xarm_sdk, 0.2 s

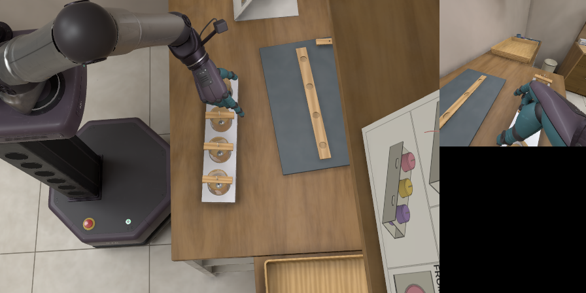R 537 -2 924, 51 6 -86, 11 -99 0, 62, tips 15 -6 124, 15 99 126, 6 43 74, -10 40 66, -21 39 59. Base. Camera 557 -516 2010, -6 33 -94, 100 -5 -8
arm.set_servo_cartesian([537.3, -2.4, 923.8, -179.8, -31.1, 6.1])
arm.set_gripper_position(549)
arm.move_thumb(15.1, -5.6, 124.5)
arm.move_index(14.9, 99.4, 125.7)
arm.move_middle(6.5, 43.5, 73.7)
arm.move_ring(-9.6, 39.7, 65.9)
arm.move_little(-21.4, 39.2, 59.4)
base.move(0.0, 0.0, 0.0)

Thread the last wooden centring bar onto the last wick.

arm.set_servo_cartesian([582.5, 23.4, 919.5, -180.2, -31.4, 19.9])
arm.set_gripper_position(548)
arm.move_thumb(15.2, -5.7, 124.5)
arm.move_index(15.0, 98.8, 125.6)
arm.move_middle(6.5, 43.5, 73.2)
arm.move_ring(-9.7, 39.8, 65.3)
arm.move_little(-21.3, 39.2, 59.5)
base.move(-0.1, -0.2, 0.0)
